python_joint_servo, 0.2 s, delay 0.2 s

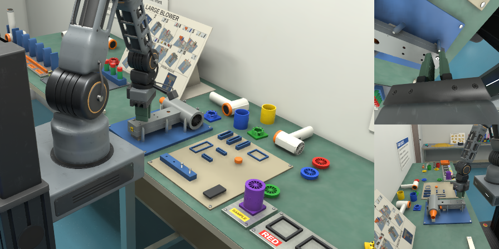R joints -19 21 136 1 23 78, 354 101 94, 0 0 -100, -86 -50 0, 14. Torso joints 538. Base. Camera -519 -899 787, 64 60 -48, 70 -72 4
arm.servo_j([-0.330, 0.358, 2.375, 0.011, 0.408, 1.363])
arm.gripper.move(0.014)
torso.move(0.538)
base.move(0.000, 0.000, 0.000)

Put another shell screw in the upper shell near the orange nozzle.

arm.servo_j([-0.234, 0.324, 2.415, 0.012, 0.403, 1.130])
arm.gripper.move(0.018)
